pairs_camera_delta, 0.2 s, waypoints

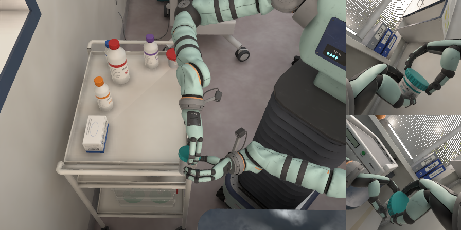R 50 101 796, -11 84 53, 4 54 -84, 50, tips 9 6 104, 18 68 105, 4 70 105. L 45 134 813, -97 -13 18, 22 -49 84, 38, tips 12 -11 104, 17 -61 105, 3 -61 105. Camera 1711, 0 -58 -82

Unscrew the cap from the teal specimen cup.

R: position x=-4 y=-2 z=-1 rotation rx=+4.7 ry=-38.4 rz=-23.8 grip=-15 thumb thumb_x=+5 thumb_y=+35 thumb_z=-7 index index_x=-1 index_y=-21 index_z=-4 middle middle_x=+0 middle_y=-12 middle_z=-2 | L: position x=+0 y=-1 z=+0 rotation rx=-0.8 ry=+6.7 rz=+4.4 grip=-15 thumb thumb_x=+3 thumb_y=-33 thumb_z=-10 index index_x=+0 index_y=+21 index_z=-7 middle middle_x=+1 middle_y=+10 middle_z=-3
